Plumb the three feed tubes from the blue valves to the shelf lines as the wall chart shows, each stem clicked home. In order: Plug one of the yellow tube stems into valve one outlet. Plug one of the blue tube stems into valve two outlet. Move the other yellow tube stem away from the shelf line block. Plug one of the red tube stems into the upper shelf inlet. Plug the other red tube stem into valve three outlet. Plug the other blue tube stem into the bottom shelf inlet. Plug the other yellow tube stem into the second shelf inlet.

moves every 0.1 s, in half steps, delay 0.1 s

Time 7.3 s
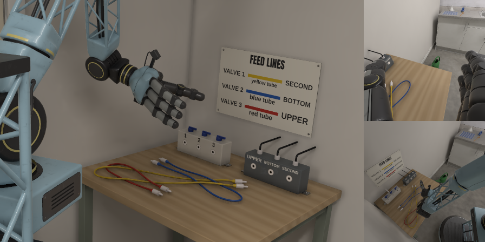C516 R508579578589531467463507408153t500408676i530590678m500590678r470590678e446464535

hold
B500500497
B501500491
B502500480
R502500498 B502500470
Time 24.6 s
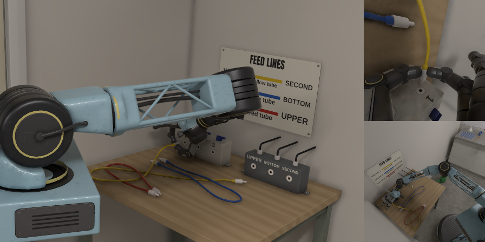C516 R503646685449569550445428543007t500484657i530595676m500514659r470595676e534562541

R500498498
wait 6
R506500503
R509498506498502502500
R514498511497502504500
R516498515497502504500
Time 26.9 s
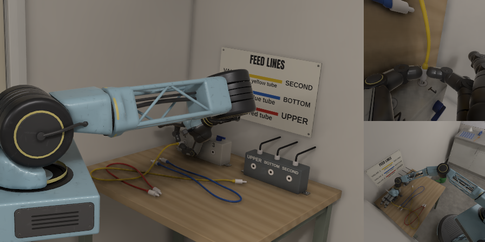C516 R508646689448570550447428545007t500484657i530595676m500514659r470595676e532564545

R490500490
R484500487
R484498485
R490500486
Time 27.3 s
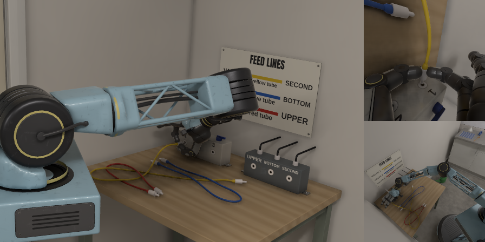C516 R506646687448570550447428545007t500484657i530595676m500513659r470595676e533563543

R492498490
hold
hold
hold
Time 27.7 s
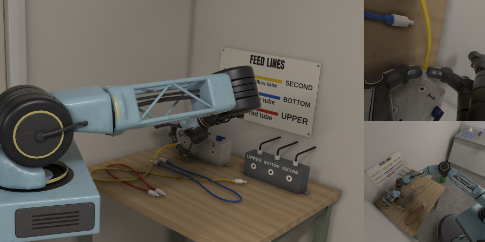C516 R504646685448570550447428545007t500484657i530595676m500513659r470595676e534561541

R503500505
R506502509502498498500
R511502516502496498500
R515502519502496498500
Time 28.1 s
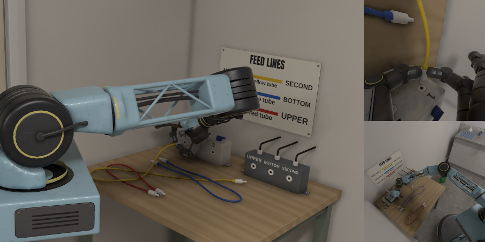C516 R505646686448569550446428544007t500484657i530595676m500513659r470595676e533562542

R515500517
R514502515
R510500510
R508500510
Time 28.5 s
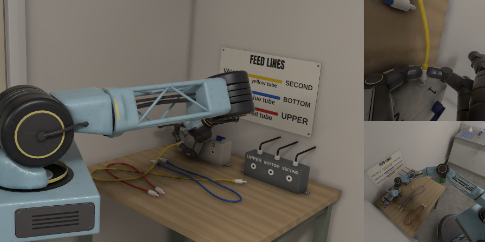C516 R508647690447569549445428543006t500484656i530595676m500514659r470595676e531565546

hold
hold
hold
R505500505502502500500
